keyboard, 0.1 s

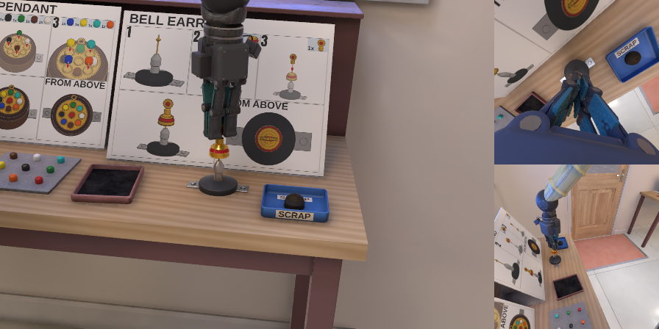R -30 311 870, 0 100 1, 51 1 -86, 3. Camera 425, 2 40 92, 100 -5 0

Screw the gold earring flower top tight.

> e6 x3
